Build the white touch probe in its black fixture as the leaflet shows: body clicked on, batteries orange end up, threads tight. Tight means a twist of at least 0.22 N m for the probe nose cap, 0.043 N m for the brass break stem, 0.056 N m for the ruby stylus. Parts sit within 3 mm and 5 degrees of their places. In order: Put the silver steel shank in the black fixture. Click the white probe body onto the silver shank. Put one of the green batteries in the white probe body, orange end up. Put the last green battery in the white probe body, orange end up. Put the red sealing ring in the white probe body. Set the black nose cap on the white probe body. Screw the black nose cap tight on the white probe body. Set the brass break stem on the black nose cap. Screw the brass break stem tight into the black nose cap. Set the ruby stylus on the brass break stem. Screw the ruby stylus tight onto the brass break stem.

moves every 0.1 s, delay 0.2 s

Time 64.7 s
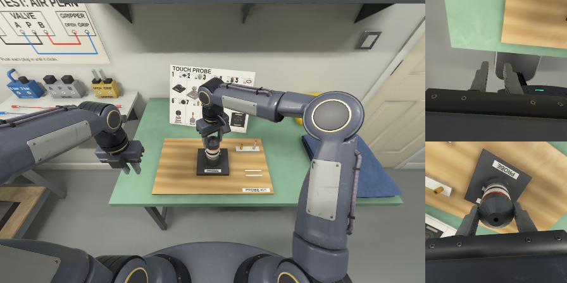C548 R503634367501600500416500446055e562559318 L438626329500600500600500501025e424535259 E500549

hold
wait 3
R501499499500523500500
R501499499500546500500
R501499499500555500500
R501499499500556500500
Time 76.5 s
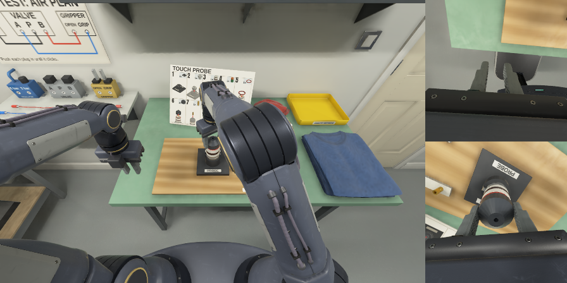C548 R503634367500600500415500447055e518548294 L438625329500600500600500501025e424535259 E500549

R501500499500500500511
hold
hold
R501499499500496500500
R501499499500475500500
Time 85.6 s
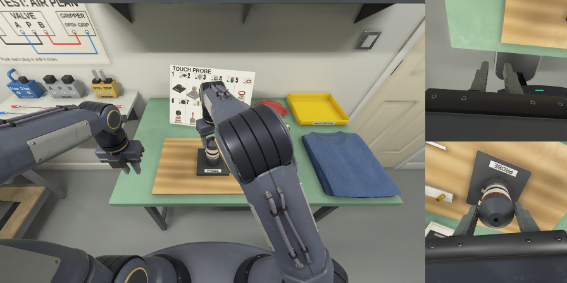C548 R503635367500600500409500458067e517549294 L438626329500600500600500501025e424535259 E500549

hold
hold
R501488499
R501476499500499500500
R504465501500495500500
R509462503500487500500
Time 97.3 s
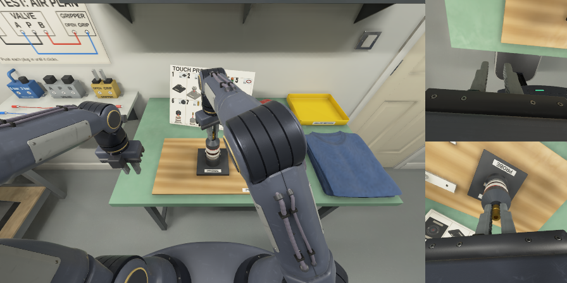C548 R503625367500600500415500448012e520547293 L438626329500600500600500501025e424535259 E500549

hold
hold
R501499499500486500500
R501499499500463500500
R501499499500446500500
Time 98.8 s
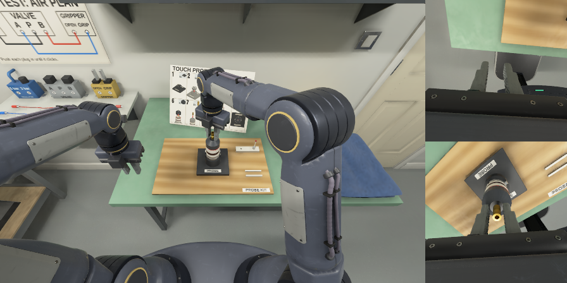C548 R503625367500600500591500459022e537545300 L438626329500600500600500501025e424535259 E500549

R501499499500439500500
R501499499500440500500
R501500499500440500500
R501500499500440500500
R501499499500440500500
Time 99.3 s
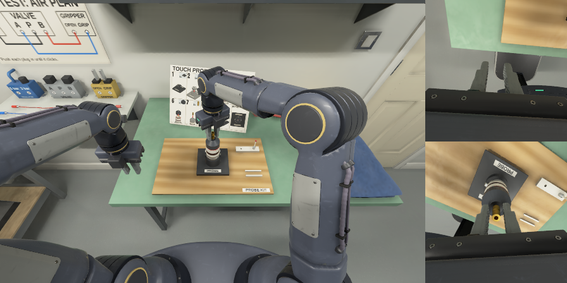C548 R503625367500600500577500564022e545546304 L438626329500600500600500501025e424535259 E500549

R501499499500441500500
R500499499500440500500
R500500499500440500500
R501500498500440501500
R501500498500441501500
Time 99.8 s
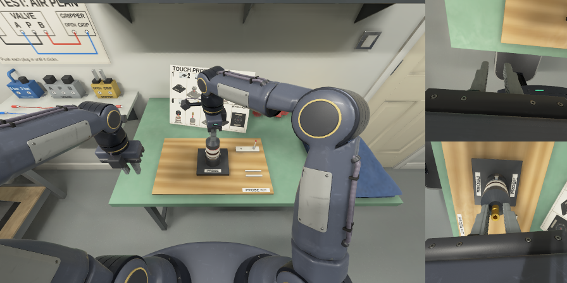C548 R503625367500600499475501597022e551549308 L438626329500600500600500501025e424535259 E500549

R501499499500440500500
R500499499500441500500
R500499499500441500500
R501499499500441500500
R501500499500440501500
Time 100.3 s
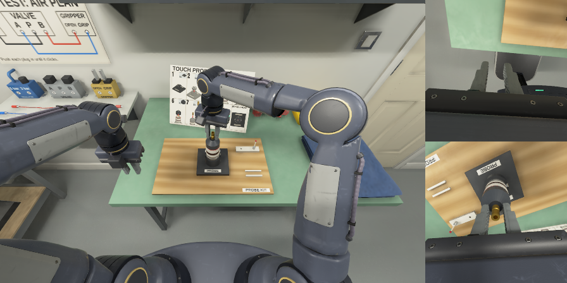C548 R503625367500600499402500520022e557552312 L438626329500600500600500501025e424535259 E500549

R501500499500454501496
R501499499501478500500
R500499499
hold
R501500499500500500496
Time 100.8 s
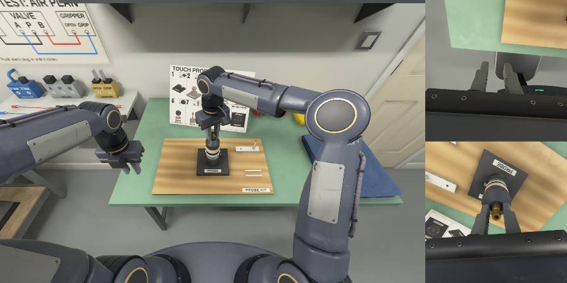C548 R503625367500600500415500447020e561556315 L438626329500600500600500501025e424535259 E500549

hold
R501499499500500500496
R500499499
R500499499500500500497
hold
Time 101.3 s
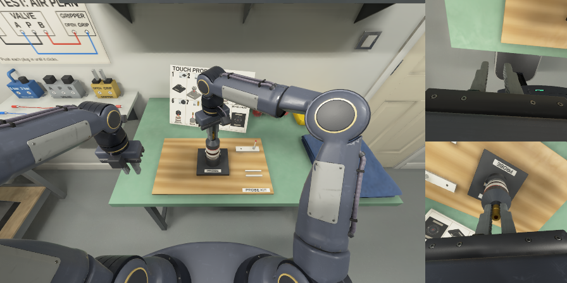C548 R503625367501600500415500447013e561556315 L438626329500600500600500501025e424535259 E500549

R501499499500500500497
R501499499500500500497
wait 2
R500499499500523500497
R500499499500547500500
R500499499500555500500
R500499499500555500500
R500499499500556500500
R500499499500556500500
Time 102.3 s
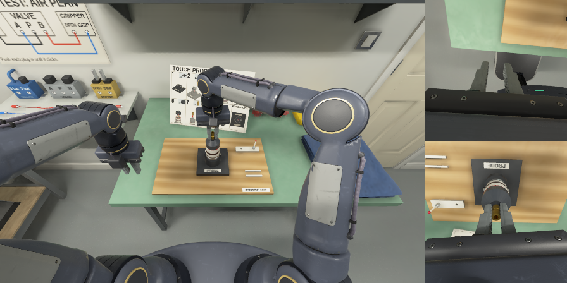C548 R503625367500600500400500499012e558553313 L438626329500600500600500501025e424535259 E500549

R500499499500557500500
R500499499500556500500
R500499499500556500500
R500499499500556500500
R500499499500555500500
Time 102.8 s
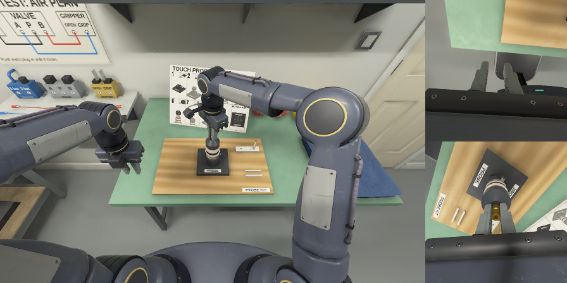C548 R503625367500600499449500586012e554550310 L438626329500600500600500501025e424535259 E500549

R500499499500557500500
R501499499500556500500
R501499499500555500500
R500499499500556500500e485496492
R500499499500555500500
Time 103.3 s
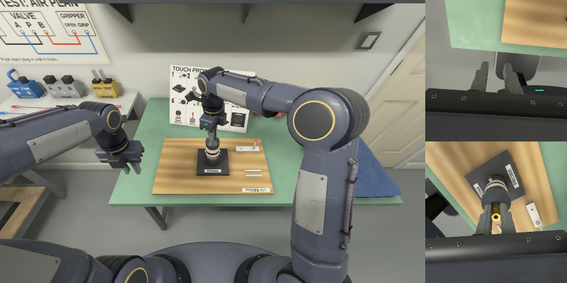C548 R503625367500600500549500587012e548547306 L438626329500600500600500501025e424535259 E500549

R500500499500556500500
R501500499500556500500
R501500499500556500500
R501500499500556500500
R501500499500556500500
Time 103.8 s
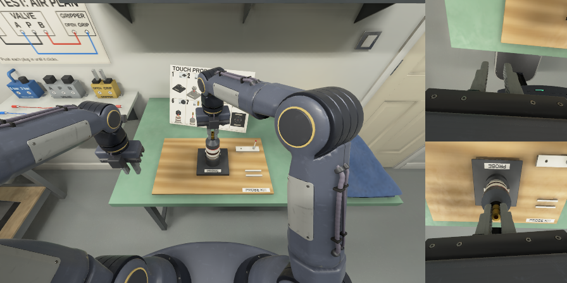C548 R503625367500600500600500501012e541545301 L438626329500600500600500501025e424535259 E500549

R501500499500556500500
R501499500500555500500
R501499500500555500500
R501500499500555500500
R501500499501556500500
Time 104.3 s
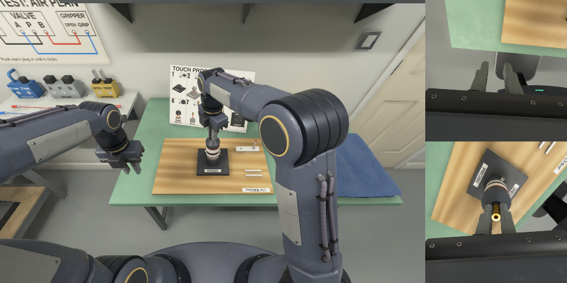C548 R503625367500600500550500414012e533544298 L438626329500600500600500501025e424535259 E500549

R501500499501557500500
R501499499500556500500
R501500499500555500500
R501499499500552500500
R501499499500534500500
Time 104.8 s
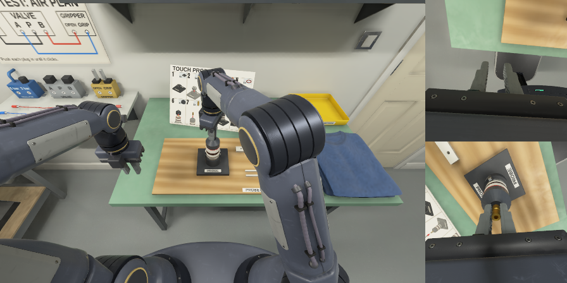C548 R503625367500600500451500413012e525545295 L438626329500600500600500501025e424535259 E500549

hold
hold
hold
R501499499500500500510
hold
hold
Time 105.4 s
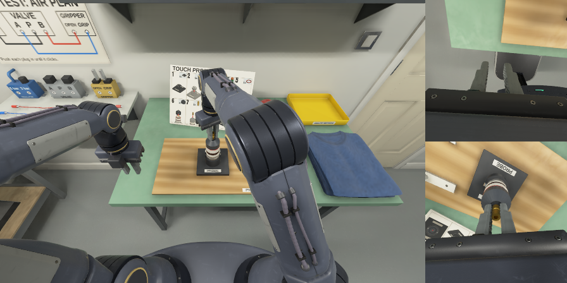C548 R503625367500600500415500447012e521546293 L438626329500600500600500501025e424535259 E500549

hold
hold
hold
R501500499501486500500
R501500499501463500500
R501499499500447500500
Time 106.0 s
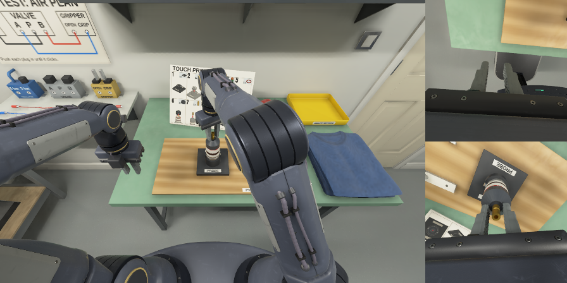C548 R503625367500600499415500448022e521546293 L438626329500600500600500501025e424535259 E500549

R501499499500440500500
R501499499500440500500
R501499499500440500500
R501499499500439500500
R501499499500441500500
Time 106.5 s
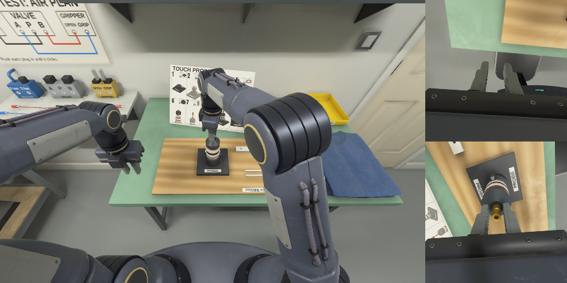C548 R503625367500600500490500401022e529545296 L438626329500600500600500501025e424535259 E500549

R500499499500439500500
R500499499500440500500
R501499499500440500500e512502507
R501499499499441500500
R501500498499440500500
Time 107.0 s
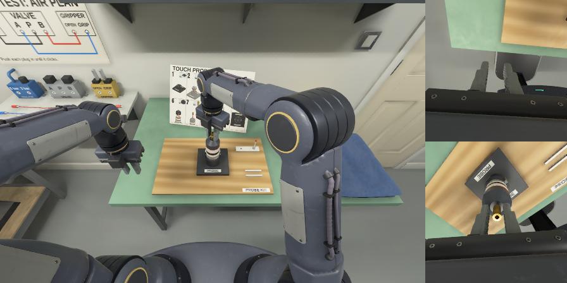C548 R503625367500600501586500449022e538544300 L438626329500600500600500501025e424535259 E500549

R501499499500440500500
R501499499500440500500
R501499499500439500500
R501499499500439501500
R501499499500440501500
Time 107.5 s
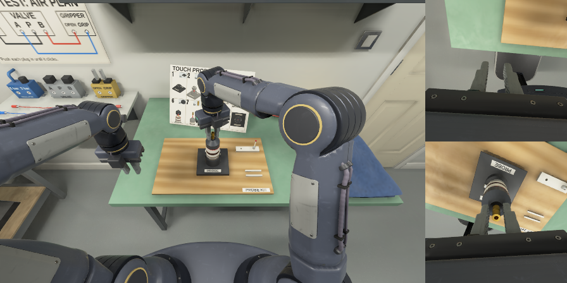C548 R503625367500600500584500554022e545546304 L438625329500600500600500501025e424535259 E500549

R500500499500441500500
R500500499500441500500
R501499499500440500500
R501499499501439500500
R500499499501440500500
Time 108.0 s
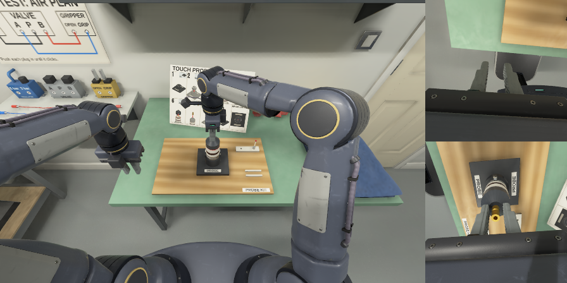C548 R503625367500600499488501599022e551549308 L438625329500600500600500501025e424535259 E500549

R501500498500441500500
R501500499500441500500
R501499499500441500500
R500499499500441500500
R501499499500439500500
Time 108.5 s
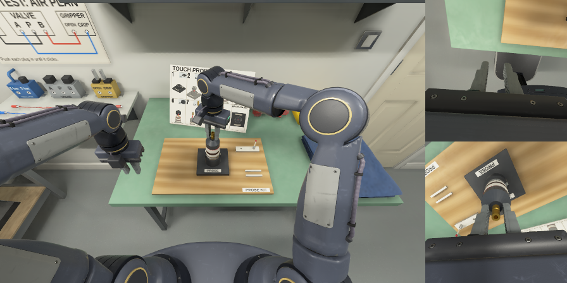C548 R503625367500600500405500531022e557552312 L438625329500600500600500501025e424535259 E500549

R501499499500454500496
R500499499500478500500
hold
R500499499500500500496
R501500499
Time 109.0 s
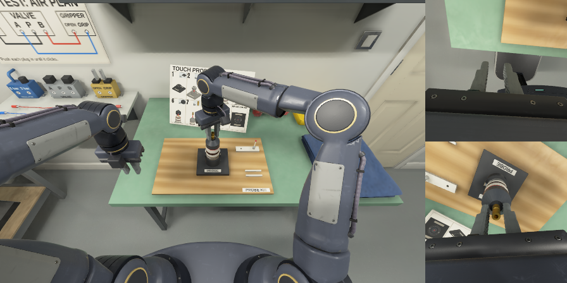C548 R503625367501600500415501448018e561555315 L438625329500600500600500501025e424535259 E500549

R501500499500500500496
hold
R501499499500500500497
hold
R501499499500500500497
hold
R501499499500500500497
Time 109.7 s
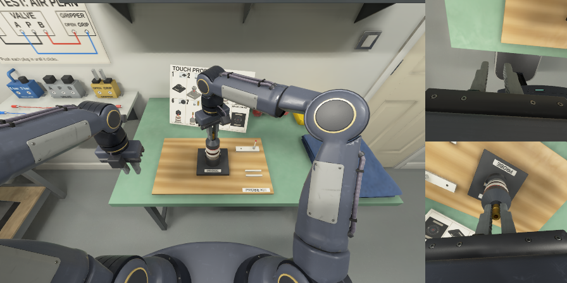C548 R503625367501600500415500447012e561556315 L438625329500600500600500501025e424535259 E500549

hold
R501499499500513500500
R501499499500535500500
R501499499500550500500
R500499499500555500500
R500499499500556500500
R500499498500555500500
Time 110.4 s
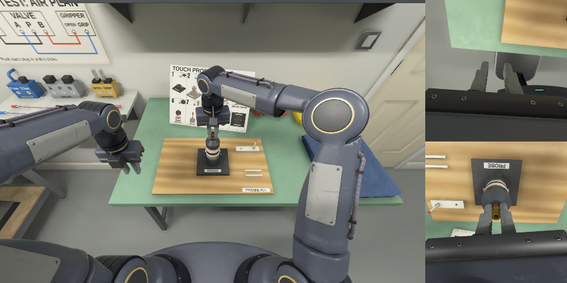C548 R503625367500600499400500500012e559554314 L438625329500600500600500501025e424535259 E500549

R500499499500556500500
R500499499500557500500
R500499499500555500500
R500500499500556500500
R500500499500556499500
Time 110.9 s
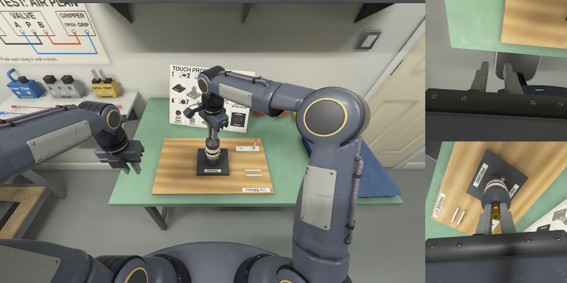C548 R503625367500600499449500586012e554550310 L438625329500600500600500501025e424535259 E500549

R500500499500556499500
R500500499500556500500
R500500499500557500500
R500500499500556500500
R500500499500555500500
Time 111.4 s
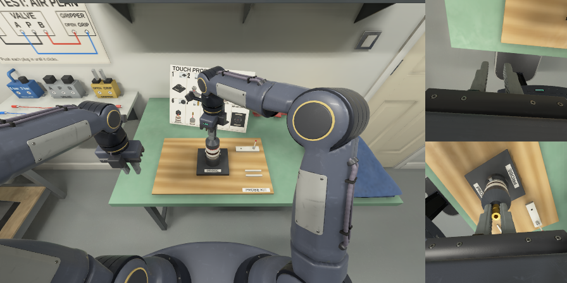C548 R503625367500600500550500587012e548547306 L438625329500600500600500501025e424535259 E500549

R501500499500556500500
R501500499500556500500
R501500499500557500500
R500500500500555500500
R500500500500556500500
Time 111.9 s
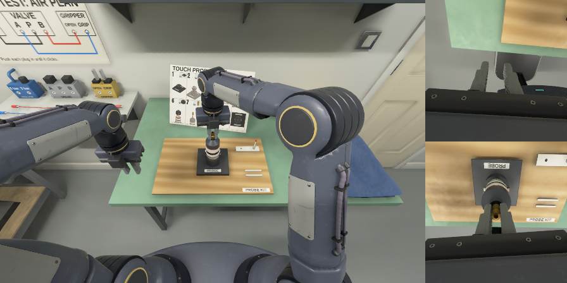C548 R503625367500600500600500501012e542545302 L438625329500600500600500501025e424535259 E500549

R501500499500556500500e483499492
R501500499500555500500
R501500499501555500500
R501500500501555500500
R501500500500555500500
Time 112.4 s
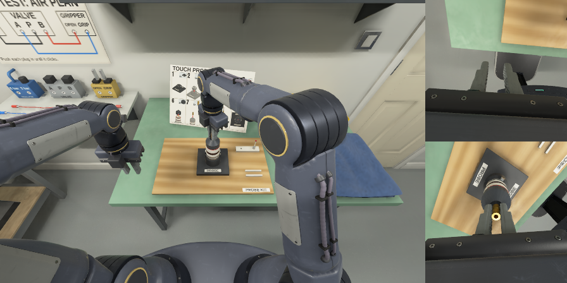C548 R503625367500600500550500414012e534544298 L438625329500600500600500501025e424535259 E500549

R501500500500556500500
R501500499500557500500
R501500499501555500500
R501500499501556500500
R501500499500543500500
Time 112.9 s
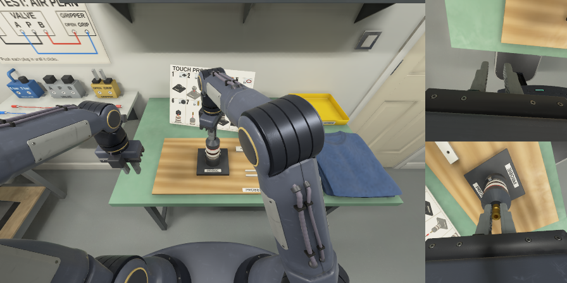C548 R503625367500600500450500413012e526545295 L438625329500600500600500501025e424535259 E500549

R501500499500521500500
hold
hold
R501500499500500500510
hold
hold
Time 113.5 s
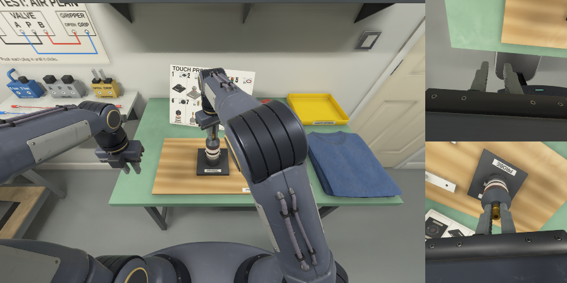C548 R503625367500600500415500447012e521546293 L438625329500600500600500501025e424535259 E500549

hold
hold
hold
R501499499500496500500
R501499499500475500500
